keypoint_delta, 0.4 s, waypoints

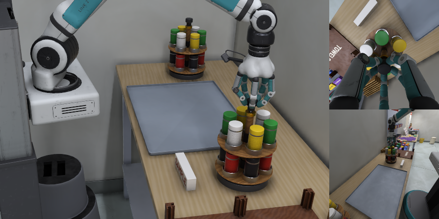R 278 601 1232, 0 100 0, 99 0 13, 26, tips 0 -21 145, 20 -7 145, 12 17 145, -13 17 145, -20 -7 145. Base. Camera 873, 1 46 89, 100 -3 0

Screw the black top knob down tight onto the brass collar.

R500500500521500527477500473t500518489i475506485m486478483r513481487l526507483 B500500500
